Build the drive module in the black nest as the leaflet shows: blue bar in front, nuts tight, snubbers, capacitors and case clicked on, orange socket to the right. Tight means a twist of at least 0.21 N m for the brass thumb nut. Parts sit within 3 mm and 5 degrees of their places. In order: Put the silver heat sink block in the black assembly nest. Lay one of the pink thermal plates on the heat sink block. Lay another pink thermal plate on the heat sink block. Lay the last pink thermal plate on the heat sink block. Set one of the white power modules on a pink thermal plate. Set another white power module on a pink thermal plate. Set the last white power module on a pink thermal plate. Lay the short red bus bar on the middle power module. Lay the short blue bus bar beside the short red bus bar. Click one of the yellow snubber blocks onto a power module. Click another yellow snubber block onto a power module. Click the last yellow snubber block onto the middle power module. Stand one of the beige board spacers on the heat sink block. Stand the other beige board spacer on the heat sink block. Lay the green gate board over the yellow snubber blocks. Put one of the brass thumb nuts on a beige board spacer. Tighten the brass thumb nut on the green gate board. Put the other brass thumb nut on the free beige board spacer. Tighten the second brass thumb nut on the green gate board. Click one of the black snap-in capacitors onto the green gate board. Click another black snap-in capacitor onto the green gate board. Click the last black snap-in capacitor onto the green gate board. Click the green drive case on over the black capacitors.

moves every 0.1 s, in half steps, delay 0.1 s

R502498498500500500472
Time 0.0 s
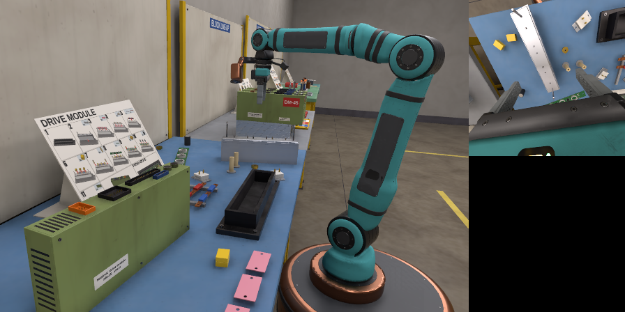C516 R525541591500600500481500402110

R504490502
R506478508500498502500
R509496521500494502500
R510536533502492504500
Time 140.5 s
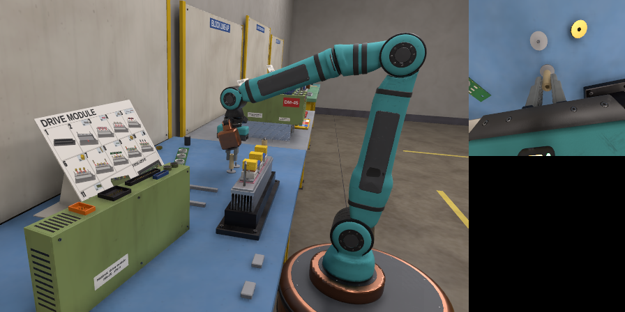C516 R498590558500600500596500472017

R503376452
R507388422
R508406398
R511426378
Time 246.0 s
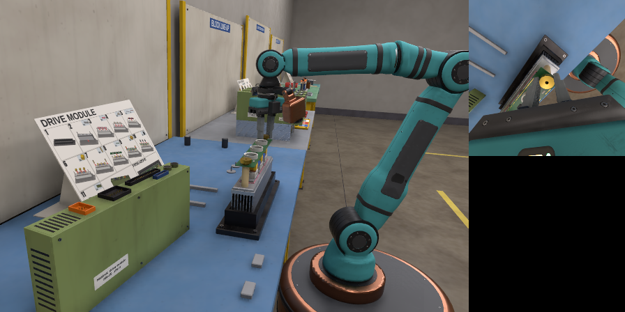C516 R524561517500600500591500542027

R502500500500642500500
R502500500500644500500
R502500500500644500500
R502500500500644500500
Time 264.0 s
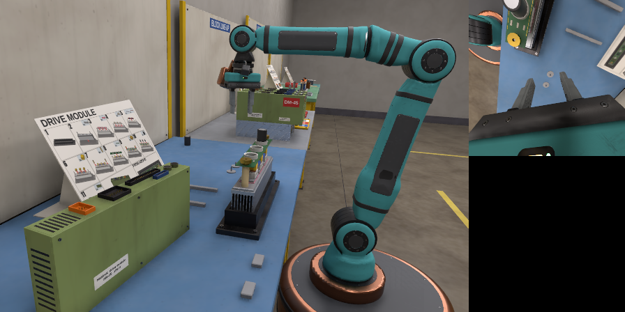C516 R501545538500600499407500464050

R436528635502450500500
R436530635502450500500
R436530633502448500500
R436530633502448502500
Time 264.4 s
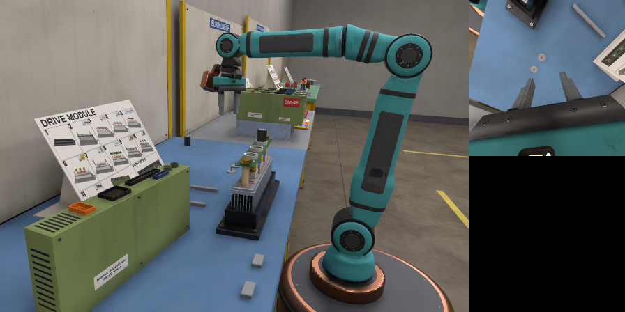C516 R491549559500600499420500440050

R436530633502448502500
R436530633502450502500
R436530633502450500500
R436530633502450500500
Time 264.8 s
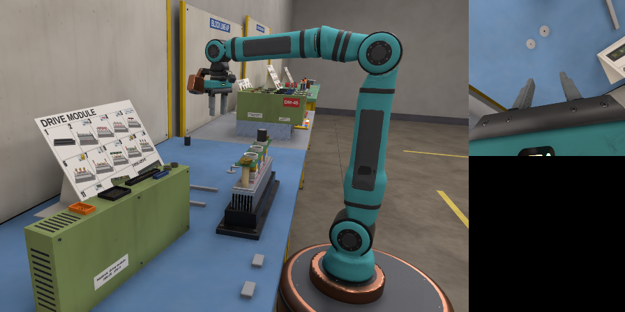C516 R480554581500600499440499420050

R436530633502450500500
R436528631502450500500
R436528631502450500500
R436528629502450500500
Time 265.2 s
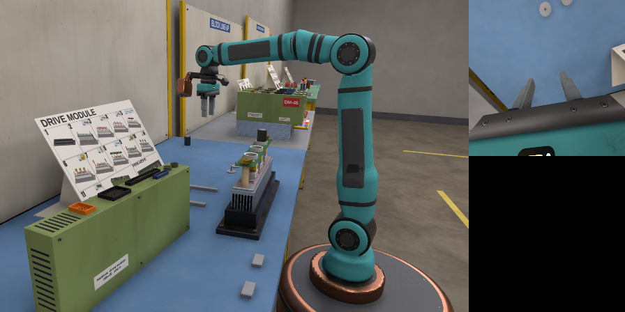C516 R470559602500600500465500406050

R436528629502450500500
R436528629500450500500
R436528629500450500500
R436534629500450502500
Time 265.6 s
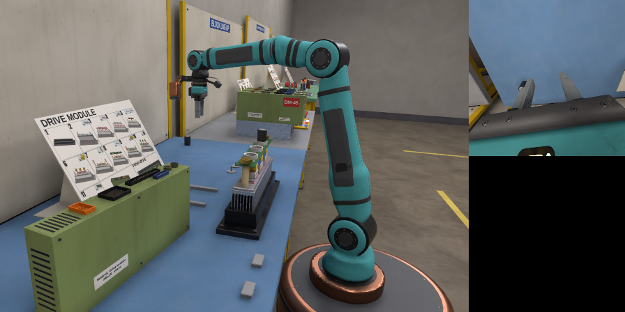C516 R459564623501600500493500400050

R439542625502450502500
R443556615502450502500
R450568599502452500500
R464576574502458500500
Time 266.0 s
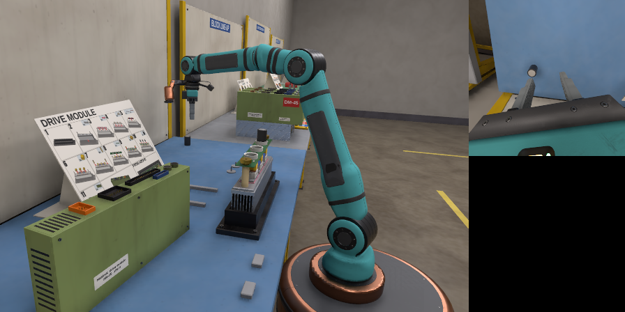C516 R449571643500600500521500402050

R475576549502466500500
R489560525502476500500
R495544510500484500500
hold
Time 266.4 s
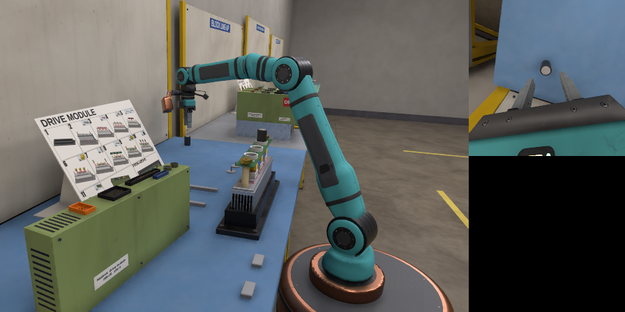C516 R445584651500600500539500408050

hold
R502500498
hold
hold
hold
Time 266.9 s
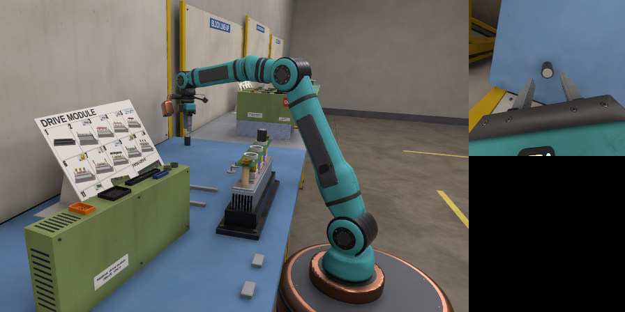C516 R445586652500600500541500409050

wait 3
R500496496
hold
hold
R502496498
hold
hold
R502510498
R502528496
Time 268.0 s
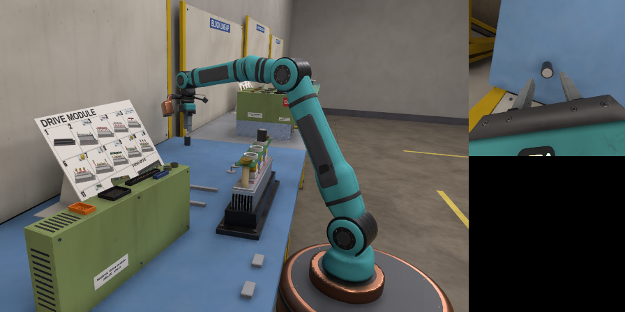C516 R444586651500600500541500409050

R502552496502500500500
R502568498
R500562498
R500548498
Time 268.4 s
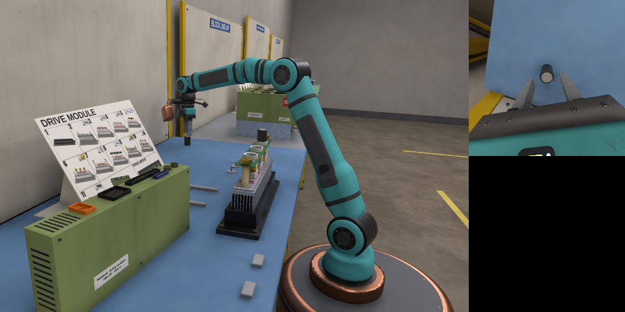C516 R445594651500600500541500409050

R500524498
R502510498
hold
R502498498
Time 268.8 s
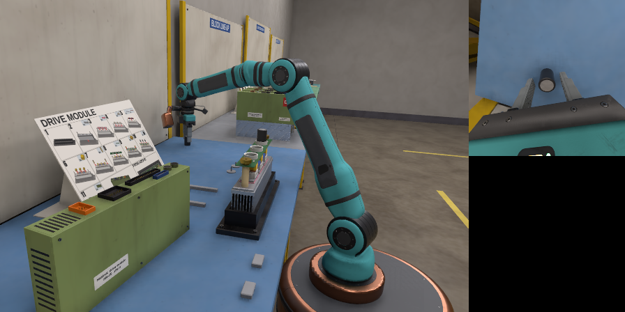C516 R444599651500600501541500409050

R502496498500500502460
R502496498500500502460
R502496498500500500460
R500496498500500500471
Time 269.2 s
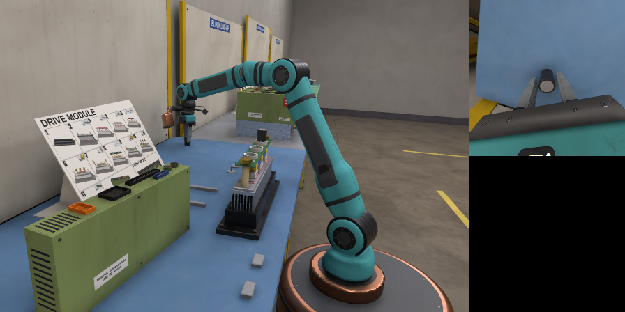C516 R445599651500600500541501409029

hold
hold
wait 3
R502482498
R502462494
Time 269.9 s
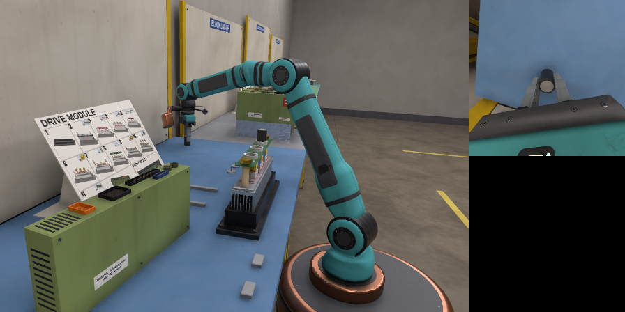C516 R444599651500600500541500409028

R509428482
R516402465
R528394435
R539398408
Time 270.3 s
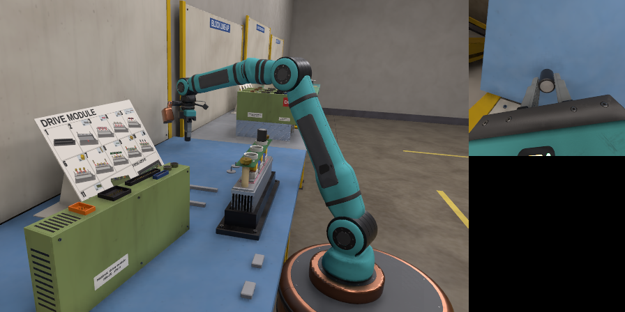C516 R446589648500600500541501409028

R549420385
R554436371
R556450367
R556456363
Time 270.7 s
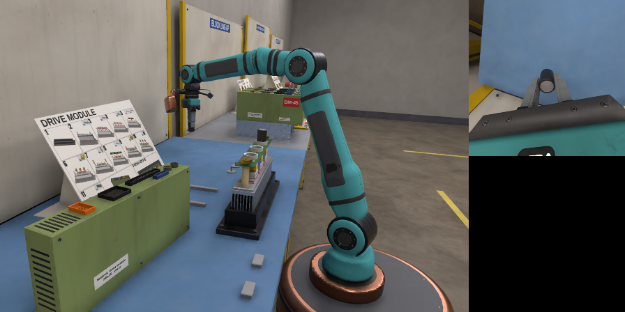C516 R453576631500600501541501409028

R558458363
R558460361
R560460361
R558460361
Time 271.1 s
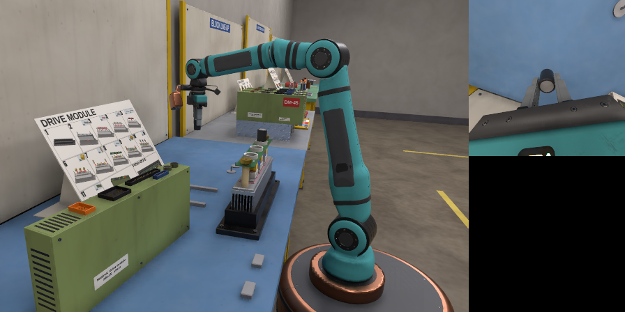C516 R462570609500600501541501409028

R560460361
R558460361
R558460361
R558460361
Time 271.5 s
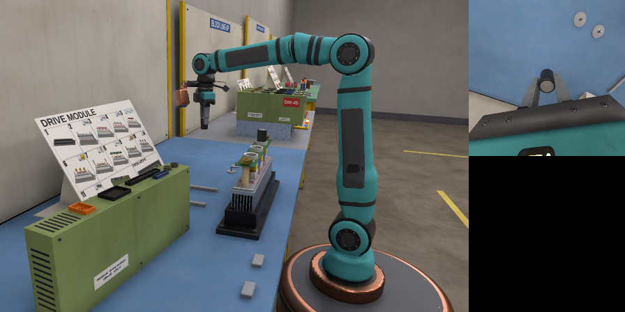C516 R471564587500600501541501409028

R558460361
R558460361
R558460361
R560460363
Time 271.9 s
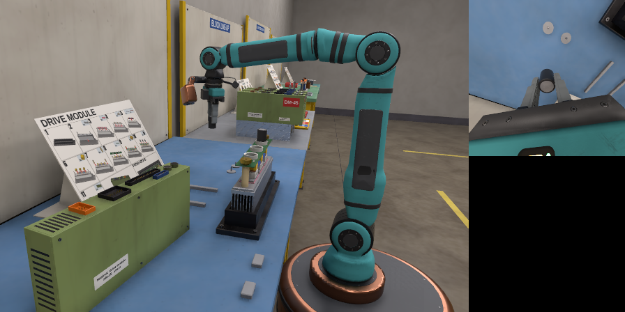C516 R481558565500600501541501409028

R558460363
R560460363
R558460361
R558462363
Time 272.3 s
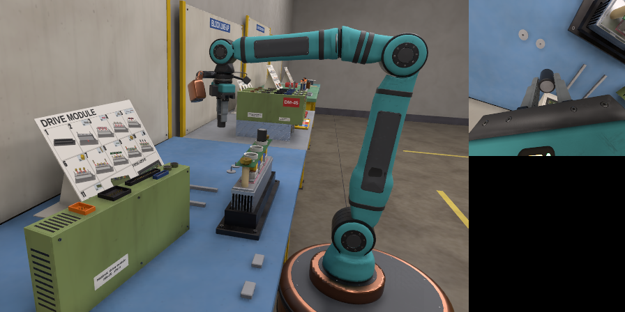C516 R490552543500600501541501409028

R558462363
R558460363
R558460361
R558460361
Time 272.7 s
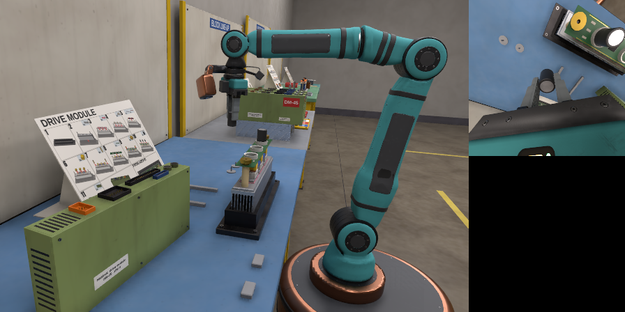C516 R499546521500600501541502409028

R558464361
R558470363
R558492365
R553516375
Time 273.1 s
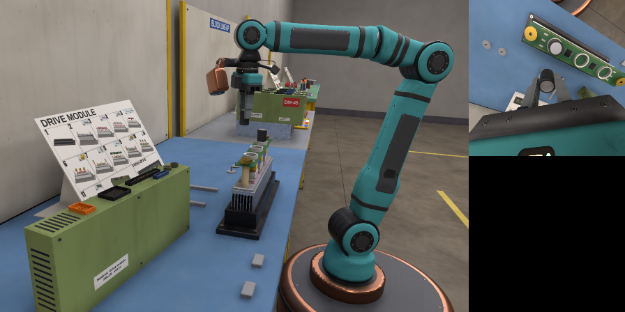C516 R508541499499600502541502409028

R542544402
R528560435
R514560467
R507548486
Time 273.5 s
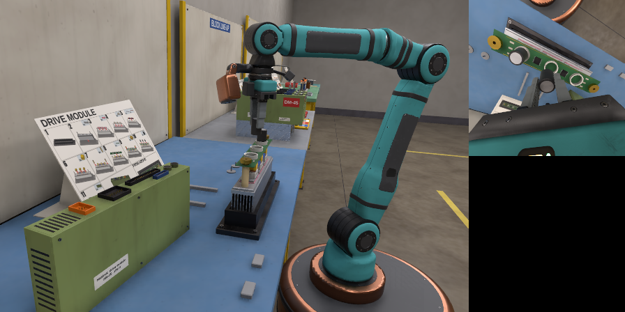C516 R514546485500600501541501409028

hold
R502512498
hold
hold
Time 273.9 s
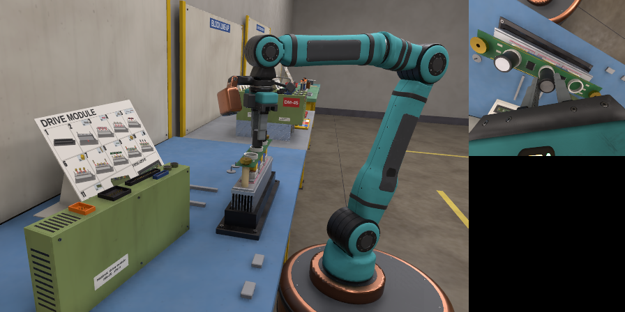C516 R515553483500600501541501409028

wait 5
R502498502
hold
hold
hold
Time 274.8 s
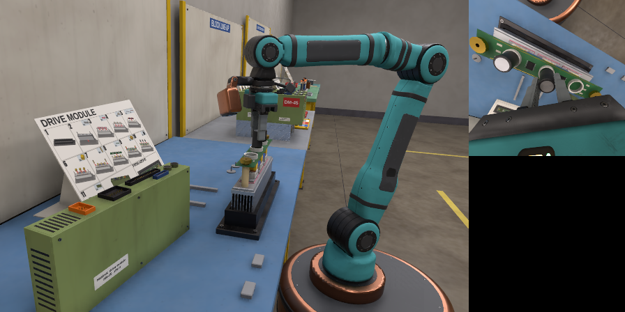C516 R515553483500600501541501409028

hold
R502502502
R500506504
R500510504498500500500
R500512502
R502512500
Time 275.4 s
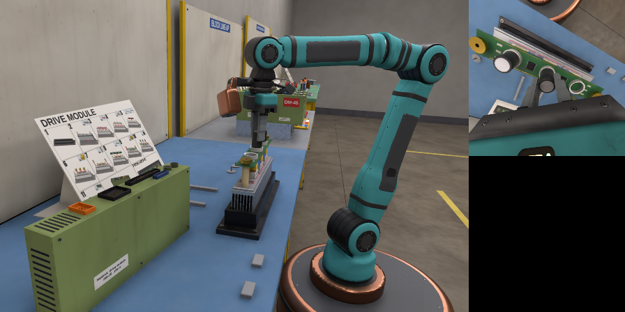C516 R515554484500600500541500409028

R502514500
R502514500
R502512500
hold
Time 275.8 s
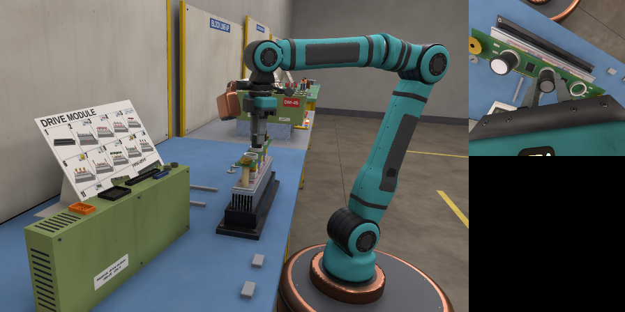C516 R515556484500600500541500409028

R502508502
hold
hold
R502498500
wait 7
R502498500500500500515
R502498500500500500514
hold
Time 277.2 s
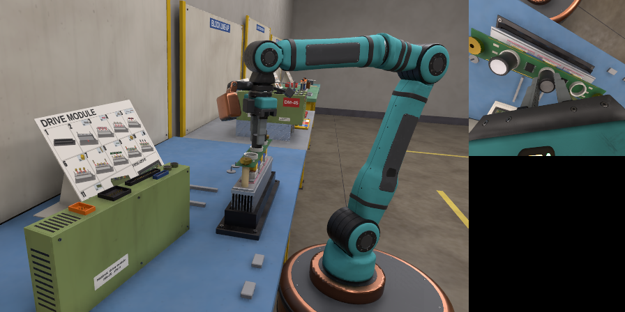C516 R515556484500600500541500409039

hold
R502496500
R502488500
R498474502500500500508
R482450499
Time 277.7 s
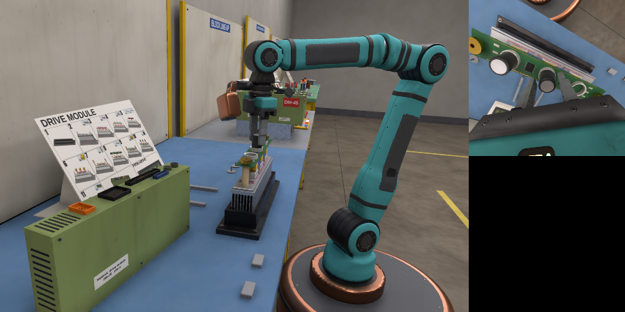C516 R515555484500600500541500409043

R458436494500498500500
R421454485500496500500
R391488480500494500500
R373522477500492500500
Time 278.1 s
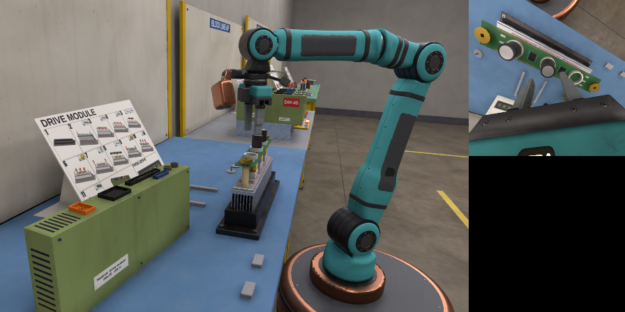C516 R507547483500600500542500409050

R365540476500488500500
R365544476500486500500
R365546478500484500500
R365546478500482502500
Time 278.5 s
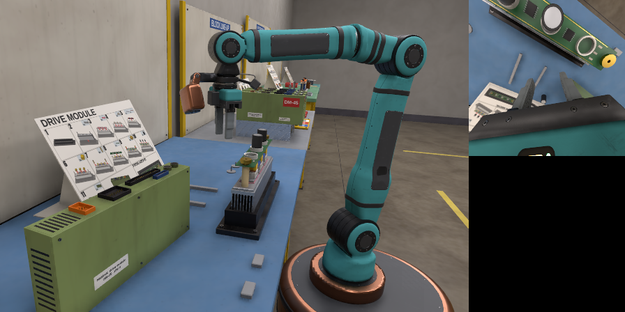C516 R485553479501600500548500412050

R367548478500480502500
R367546476500480502500
R367548476500480502500
R369552478500480502500
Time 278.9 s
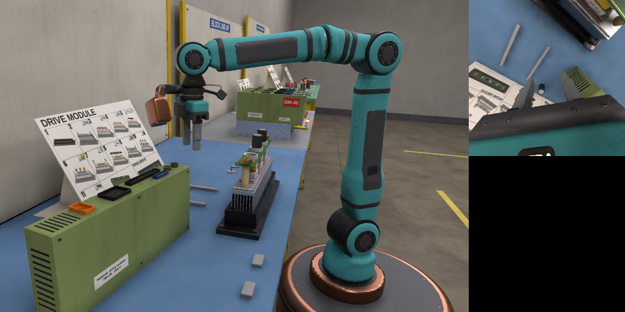C516 R463561475501600500557500418050

R373560481500482502500
R385572481500482502500
R401584484500484500500
R429586488500486500500
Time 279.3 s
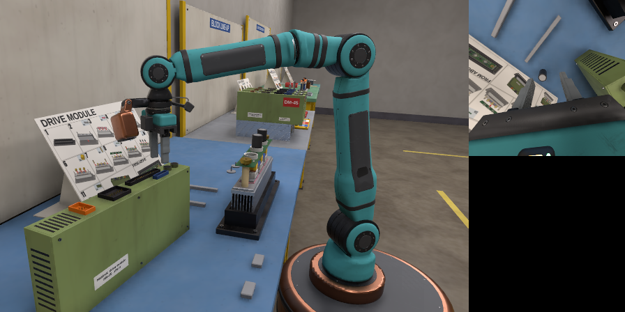C516 R443571471500600500565500424050

R454580493500490502500
R478562497500494502500
R492542500500496502500
hold
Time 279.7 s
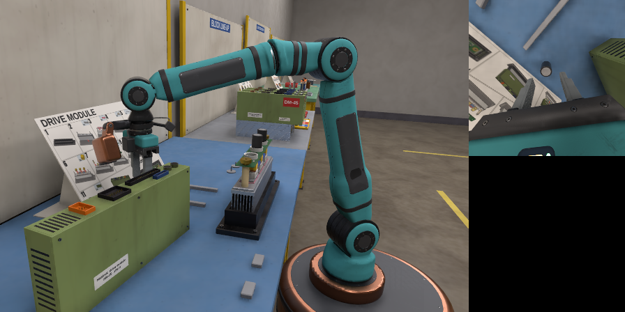C516 R435584470500600500569500428050

hold
hold
R502498502
hold
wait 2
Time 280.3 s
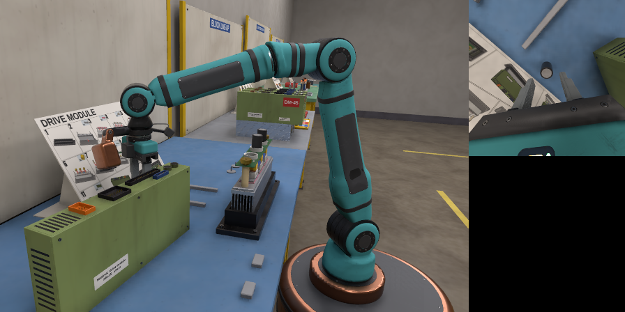C516 R435586470500600500570500428050

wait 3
R502512502
R502528502
R502552502498500500500
R502564502
R502560502
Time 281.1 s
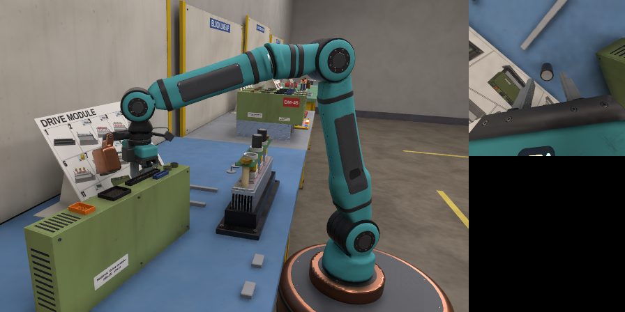C516 R435591470500600500570500428050

R504546502
hold
hold
hold
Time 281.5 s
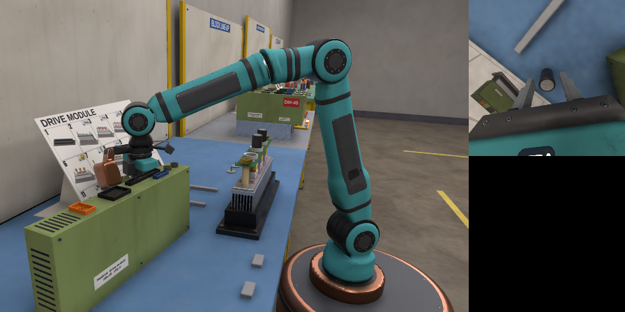C516 R435599470500600500570500428050

hold
R502498500500500500460
R502498502500500500460
R502498502500500500462
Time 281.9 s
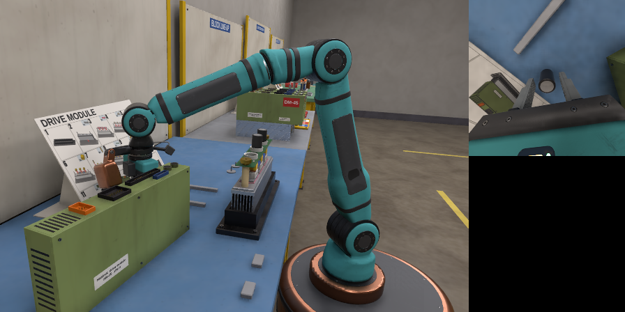C516 R435599470500600500570500428029

hold
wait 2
R502484500
R504466500
R516436499
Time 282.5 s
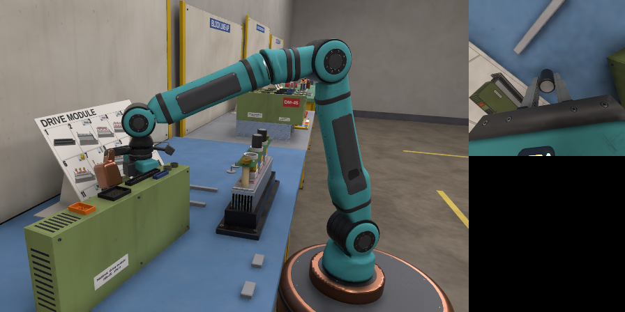C516 R435598470500600500570500428028

R536412498
R564400498
R588400495
R607408494
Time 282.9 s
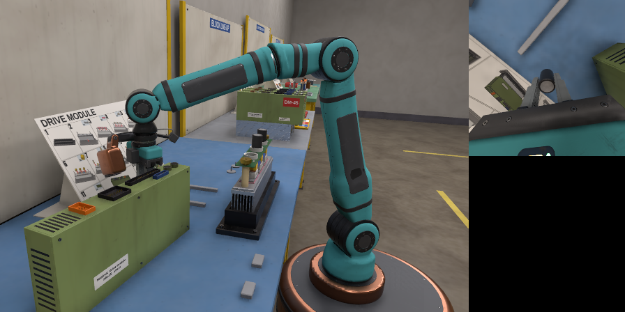C516 R441586470500600500570500428028

R617416493
R623422493
R625422493
R625422493
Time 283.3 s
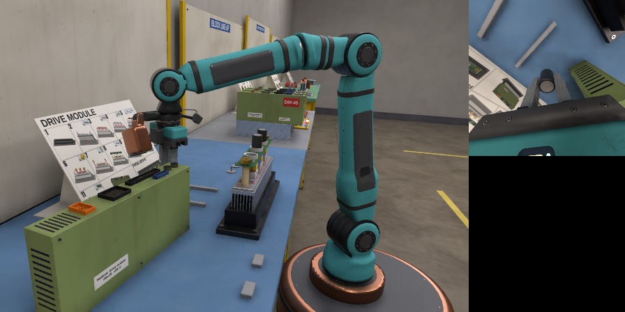C516 R459572468500600500570500428028

R623422493
R623422493
R623422493
R625422493
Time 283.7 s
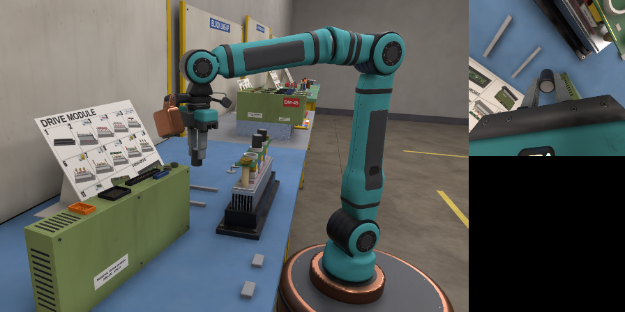C516 R478560467500600500570500428028

R625424493
R625430491
R619442493
R599476494
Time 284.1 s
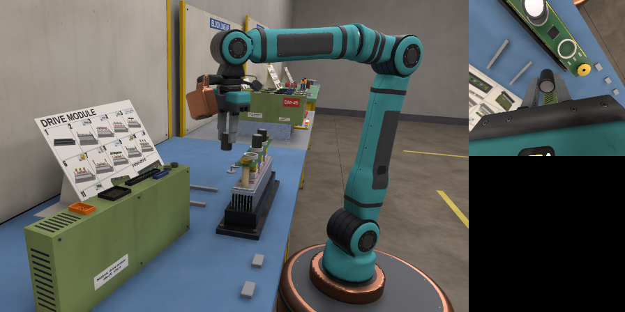C516 R498549466500600500570500428028

R572510496
R540532496
R518532497
R508520498
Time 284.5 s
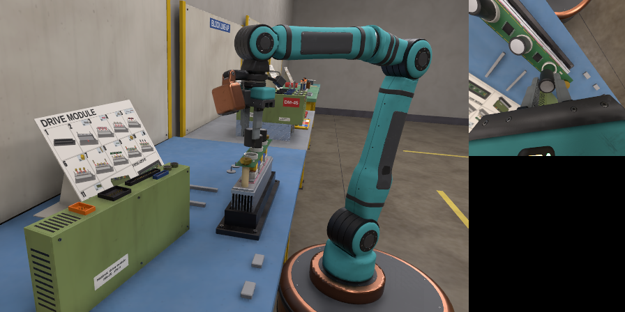C516 R509550465500600500570500428028

hold
hold
hold
hold
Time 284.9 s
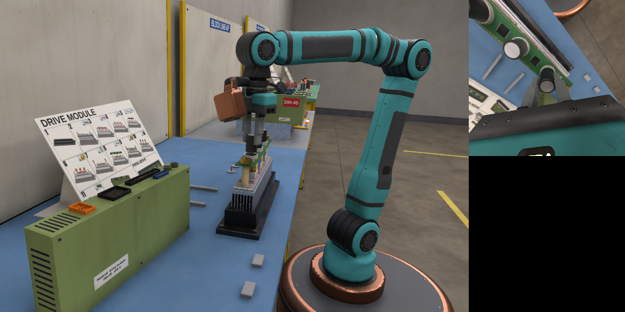C516 R510552465500600500570500428028

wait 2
R502504498
R500508496502498502500
R500514496
R500514498
R502516500500500500500
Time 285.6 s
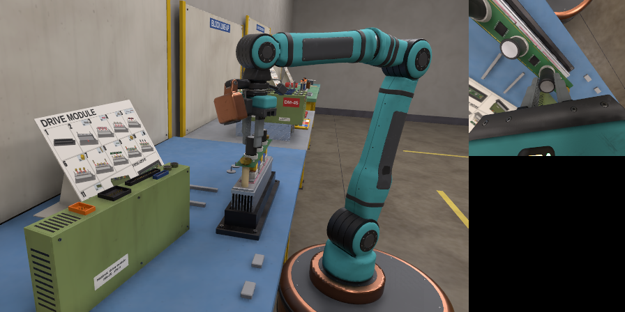C516 R510554464500600501570501429028

R502516500
R502516500
R502514500
hold
